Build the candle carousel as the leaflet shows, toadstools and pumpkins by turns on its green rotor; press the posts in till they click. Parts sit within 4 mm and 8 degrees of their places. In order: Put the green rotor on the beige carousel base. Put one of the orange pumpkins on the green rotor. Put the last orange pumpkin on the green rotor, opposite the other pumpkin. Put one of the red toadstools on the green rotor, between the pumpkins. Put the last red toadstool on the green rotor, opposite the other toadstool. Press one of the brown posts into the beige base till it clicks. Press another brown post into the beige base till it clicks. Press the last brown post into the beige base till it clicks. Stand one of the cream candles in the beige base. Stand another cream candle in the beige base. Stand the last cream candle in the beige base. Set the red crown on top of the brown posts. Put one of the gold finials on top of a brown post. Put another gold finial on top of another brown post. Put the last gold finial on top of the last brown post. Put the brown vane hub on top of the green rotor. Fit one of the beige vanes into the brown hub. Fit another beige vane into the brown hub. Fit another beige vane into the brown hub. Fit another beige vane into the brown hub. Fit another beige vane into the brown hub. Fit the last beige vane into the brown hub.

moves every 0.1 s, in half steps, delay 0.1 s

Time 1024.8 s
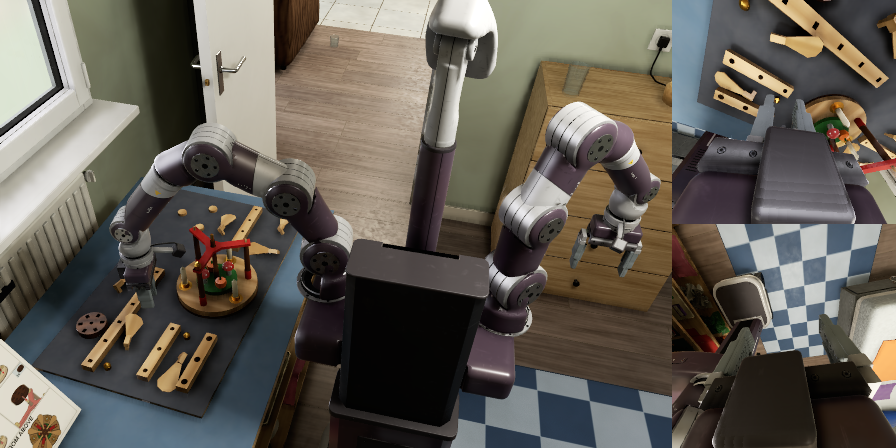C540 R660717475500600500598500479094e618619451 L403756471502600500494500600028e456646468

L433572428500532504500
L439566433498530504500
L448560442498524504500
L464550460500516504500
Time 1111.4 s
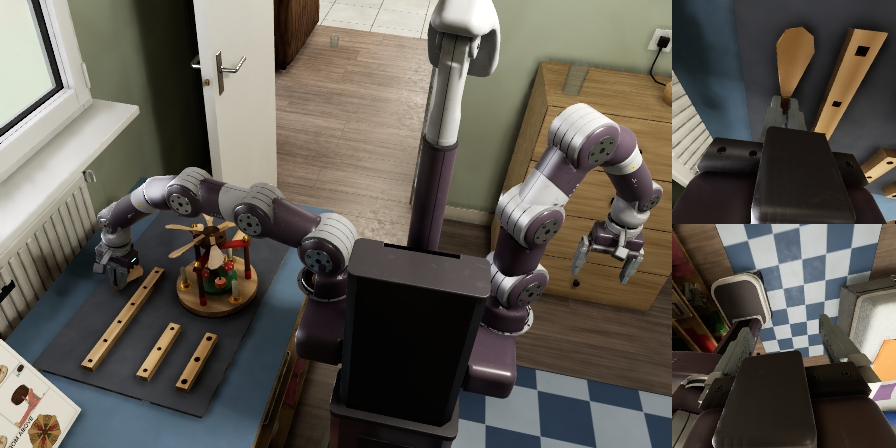C540 R660720472500600500598500479094e618619450 L371782511485599499593514465011e439685492

L513446491
L524420481
L534402469
L540388464
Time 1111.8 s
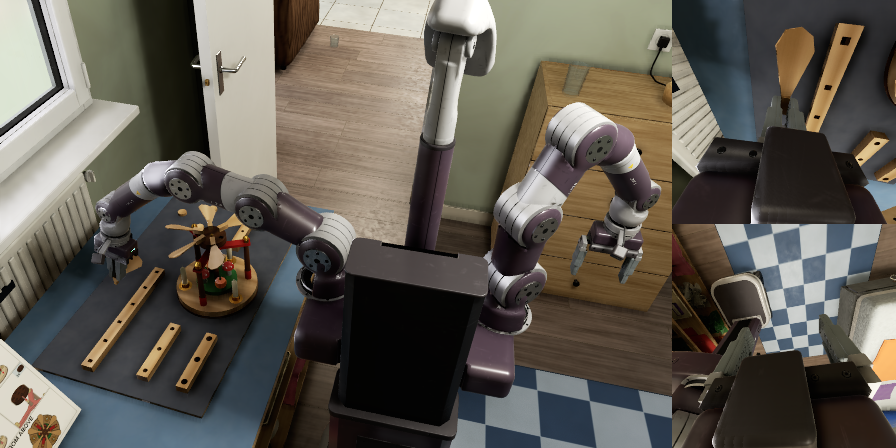C540 R660719472500600500598500479094e618620450 L373770509484599499592515465011e442674490

L546384463
L548384463
L554388464498506498500
L560392466494518499500
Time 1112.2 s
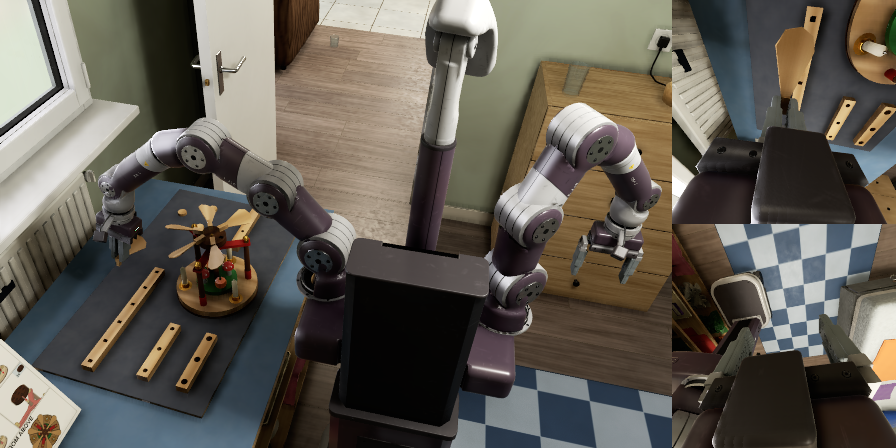C540 R660719472500600500598500479094e618620450 L383745501483599500592516464011e452651484

L566400467488534499500
L574408470484548498500
L583422477482556498500
L594438484480560500500
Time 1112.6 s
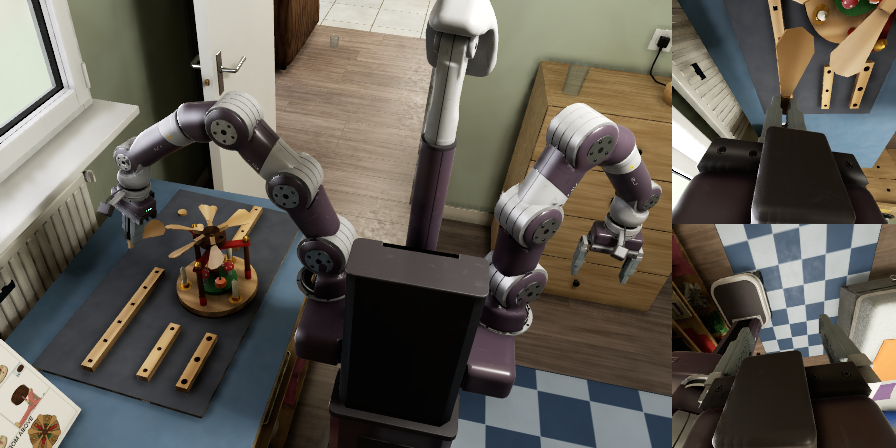C540 R660719472500600500598500479094e618620450 L397724495482598496578512438011e469633479

L601458493478562498500
L608480504476562495500
L609504514476562495500
L606520526476562495500
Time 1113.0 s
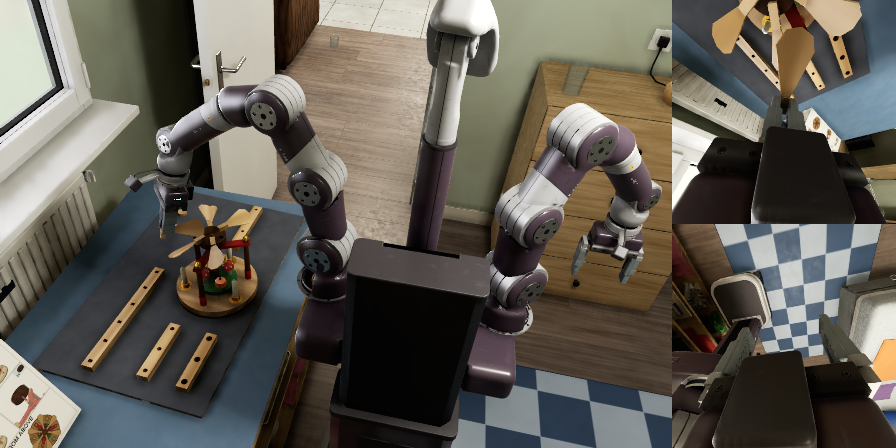C540 R660719472500600500598500479094e618619450 L419716495479597489542499409011e488623476

L601534537477562493500
L593542548477558491500
L576546557481552492500
L556544562485542492500
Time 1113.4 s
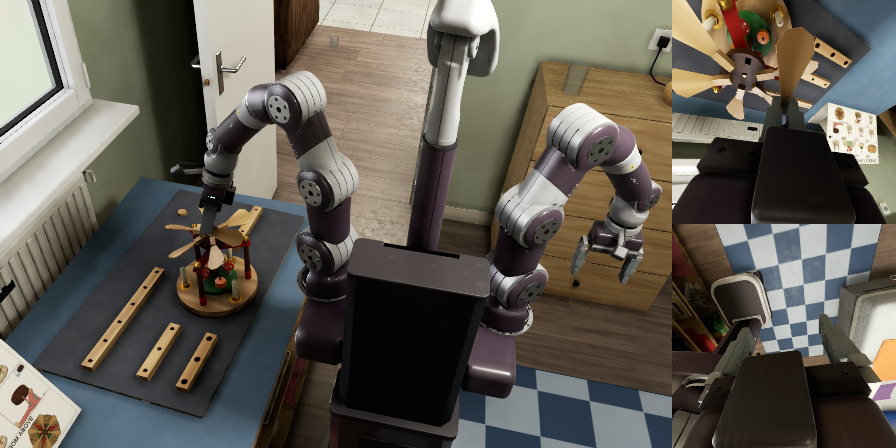C540 R660719472500600500598500479094e618619450 L438724504476595482498481402011e497621478

L534540556489530495500
L518536542494518495500
L507524525498508498500
L505510511
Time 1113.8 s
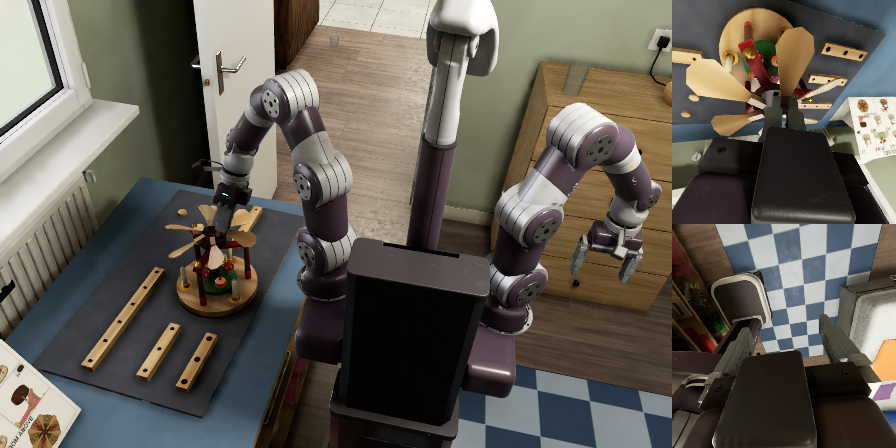C540 R660719472500600500598500479094e618619450 L444732514476595479479474406011e494625488

hold
L504502498
hold
hold
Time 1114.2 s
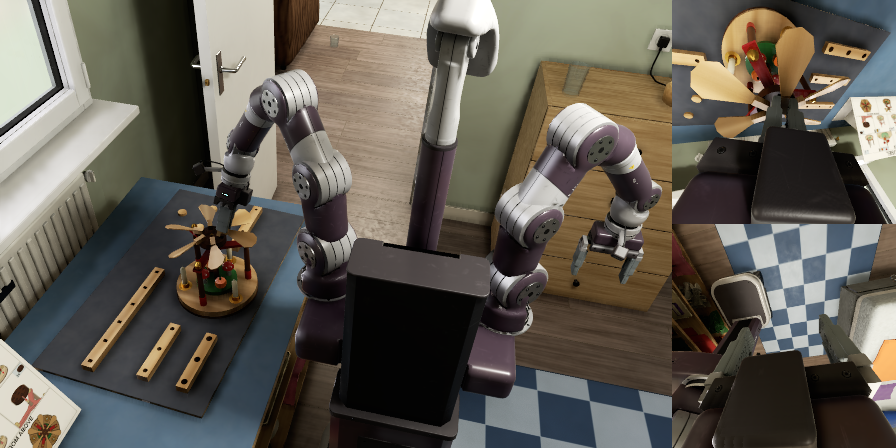C540 R660719472500600500598500479094e618619450 L444732515476595480478474406011e494626489

hold
L506502501502500500500
L508506501506498499500
L510508501508498499500
L506508501506500501500
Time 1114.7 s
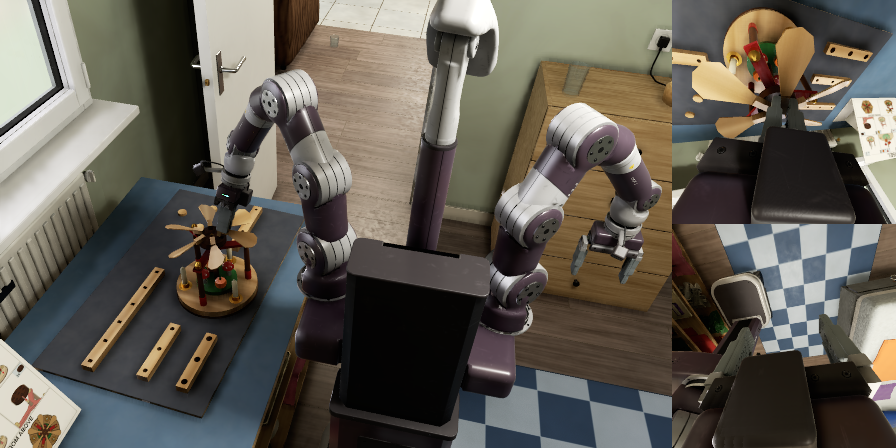C540 R660719472500600500598500479094e618619450 L444733515476595481479476405011e494626489

L506506501
L506504503
L508502503
L508502501502500496500
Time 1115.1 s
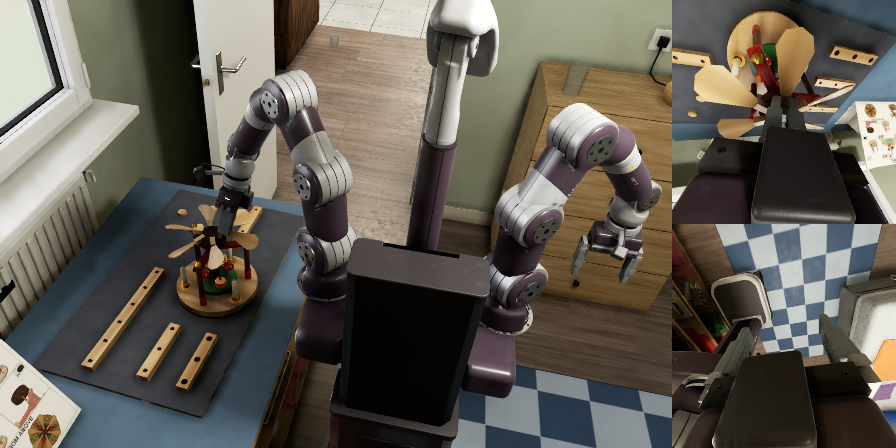C540 R660719472500600500598500479094e618619450 L445734516476596484479479405011e494626489

L506502499505500490500
L504502498510500485500
L502504498514500481500
L500504496516500482500
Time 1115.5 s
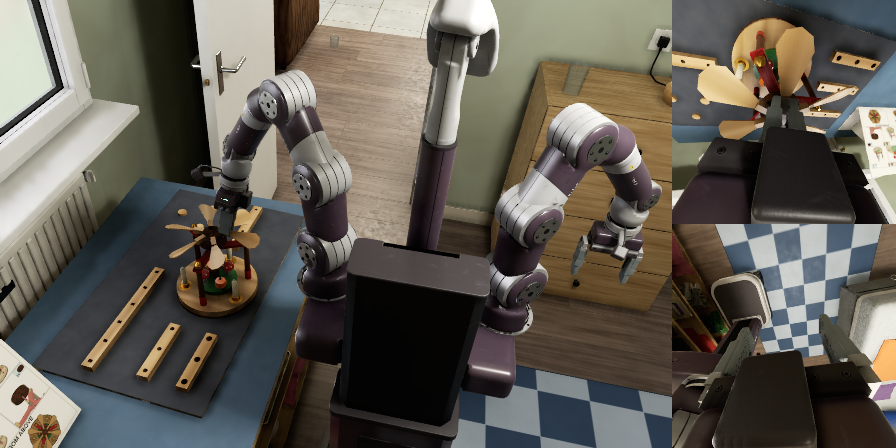C540 R660719472500600500598500479094e618619450 L445735516483598488478484404011e493625488

L500506496516502484500
L500506496513502487500
L500506496511502491500
L502508498511504495500
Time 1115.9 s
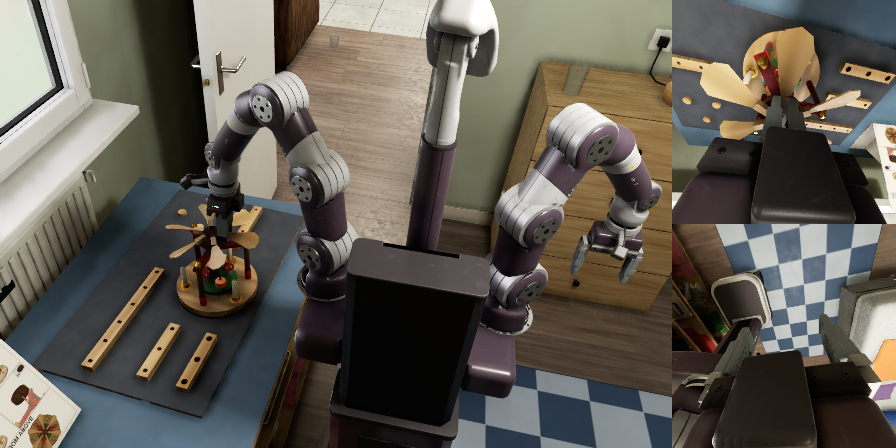C540 R660719472500600500598500479094e618619450 L444736515495600499476498403011e489625485

L502510498
L502510498504500500500
L504508498502500500500
R504504496 L504502498
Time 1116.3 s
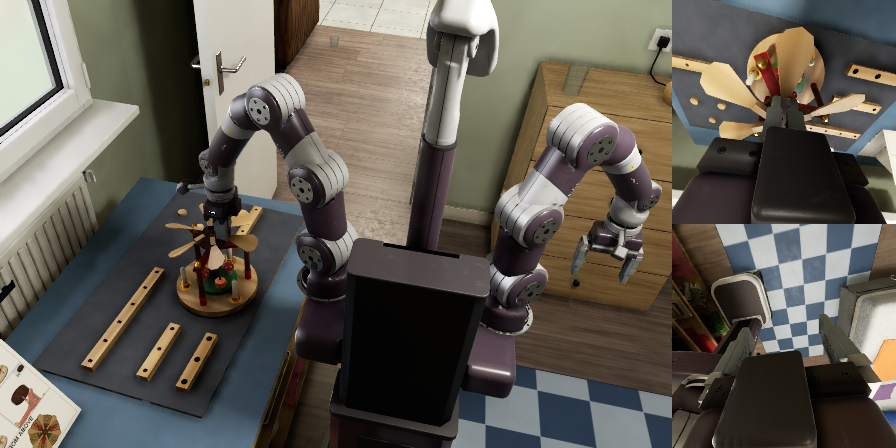C540 R660719472500600500598500479094e618619450 L444738515497600505474504403011e488626484

hold
R502502500
hold
R504502500
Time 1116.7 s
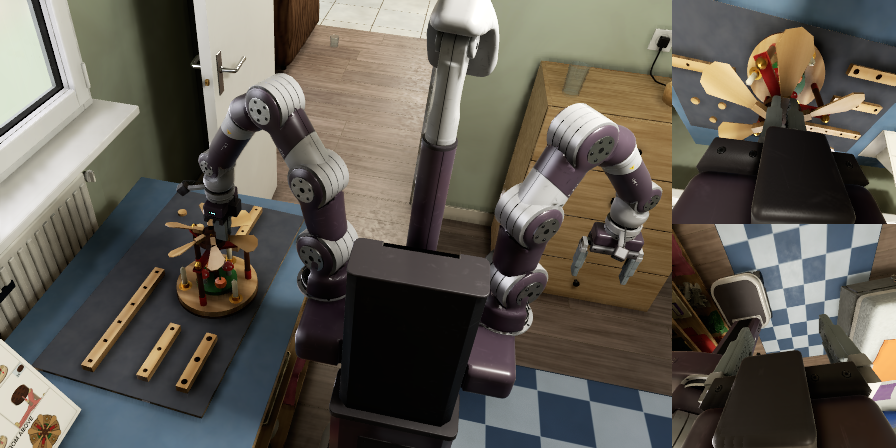C540 R660720472500600500598500479094e618619450 L444738514498600505474505404011e488626484

hold
L504502500500500500510
L504502500498500500504
hold
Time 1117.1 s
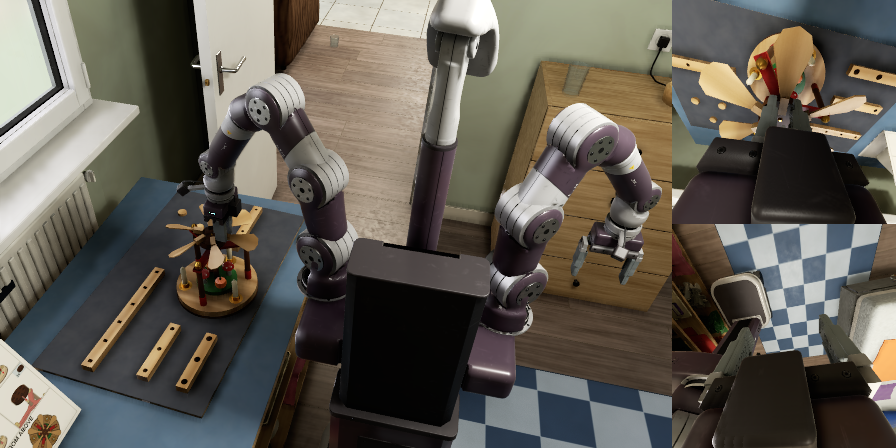C540 R660720472500600500598500479094e618620450 L444738515498600505474505404021e488626484

L504500498500500500500
hold
L504486498
L504468500
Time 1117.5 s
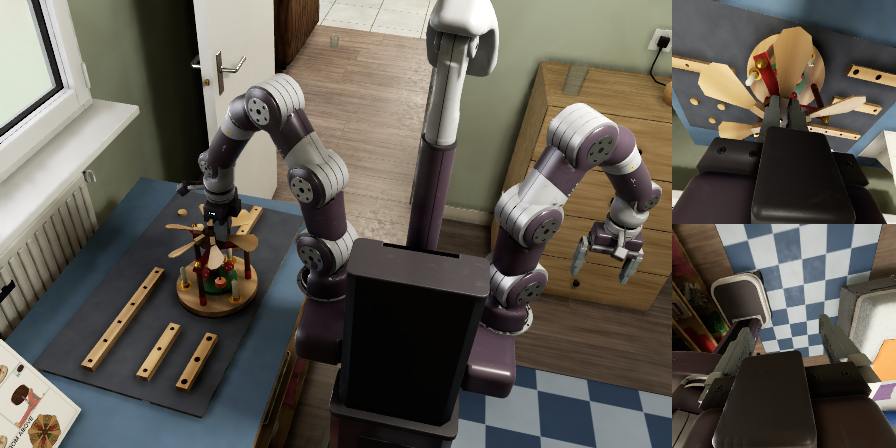C540 R660720472500600500598500479094e618620450 L444738514498600505474504404015e487626484

L513450491
L524436479
L536428466
L545424455
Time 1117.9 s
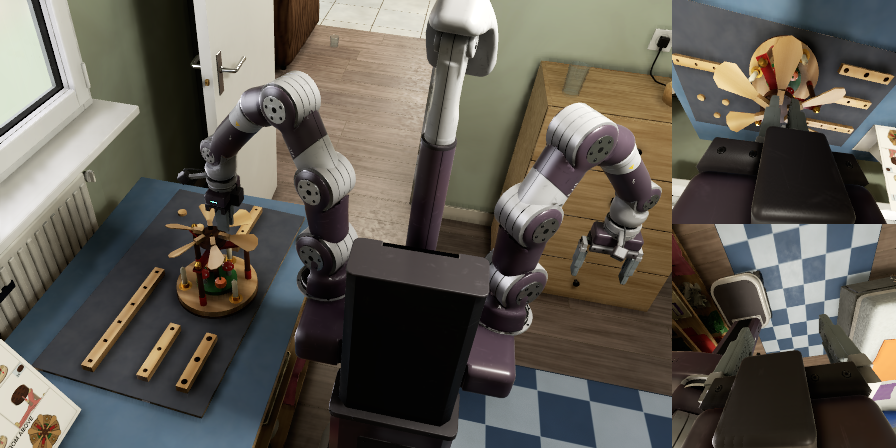C540 R660720472500600500598500479094e618620450 L447726511497600505474504404015e495622478

L545432455
L540448462
L533472471
L526494479
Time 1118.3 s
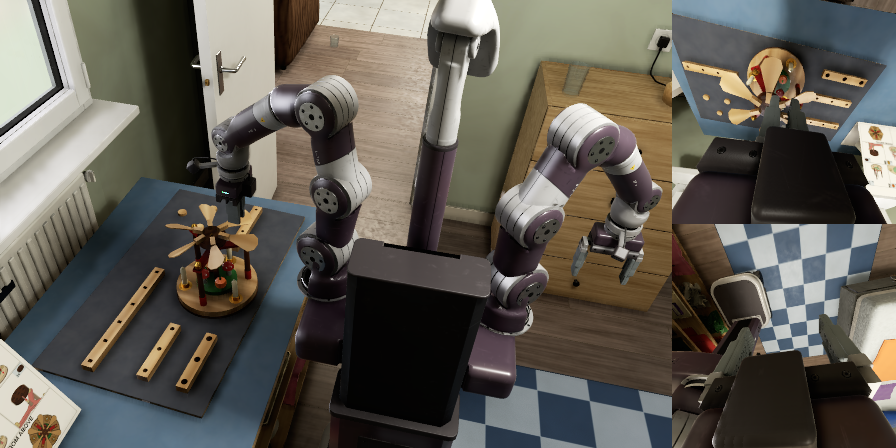C540 R660720472500600500598500479094e618619450 L455713502497600506474505404015e511618467

L517504488
hold
hold
L506500501500500500540
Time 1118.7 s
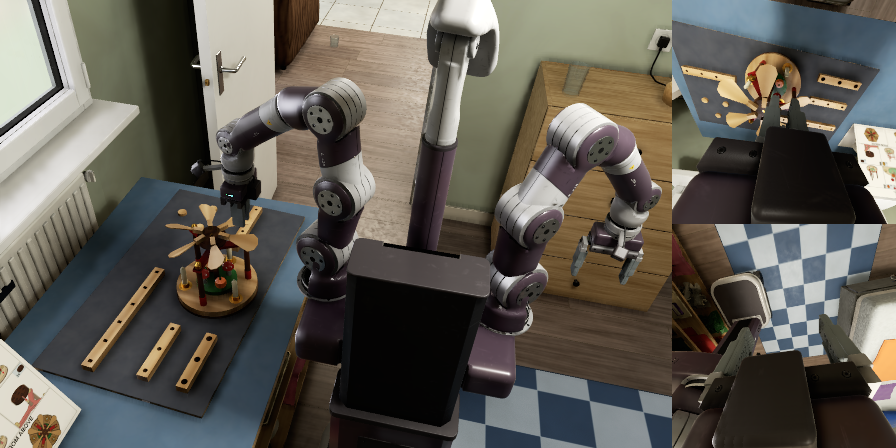C540 R660720472500600500598500479094e618619450 L458713500498600505474504403015e515618464

L506500501500500500540
L504500500500500500540
L504500500500500500539
hold
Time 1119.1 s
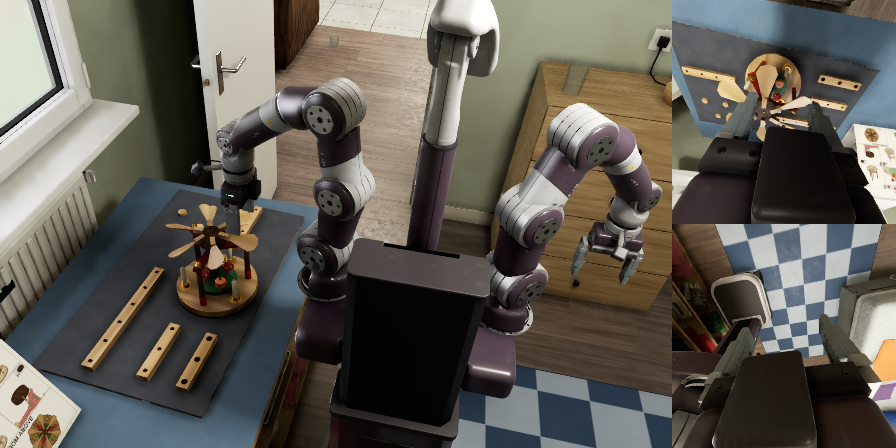C540 R660720472500600500598500479094e618619450 L458713500498600505474504404088e515618464

hold
hold
hold
hold
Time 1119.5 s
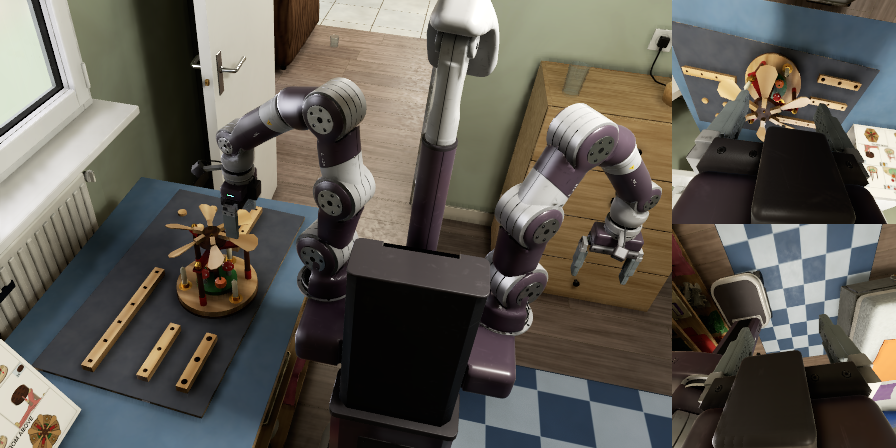C540 R660720472500600500598500479094e618619450 L458713500498600505474504404094e515618464

hold
hold
hold
hold
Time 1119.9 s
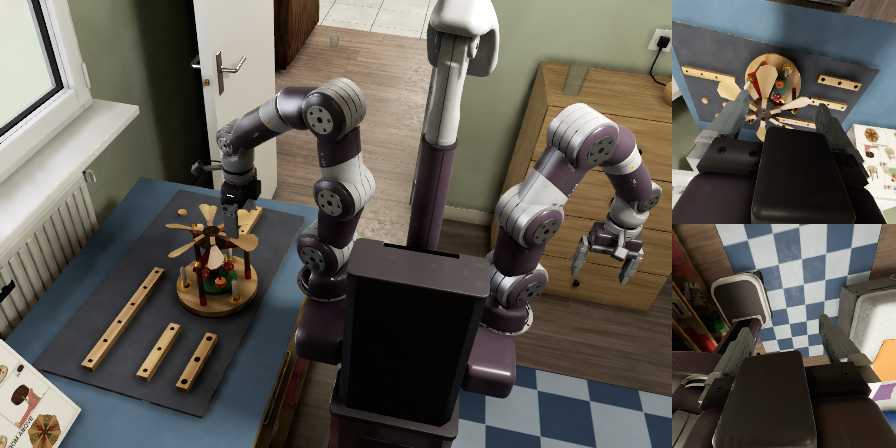C540 R660720472500600500598500479094e618619450 L458713500498600505474504404094e515618464

done
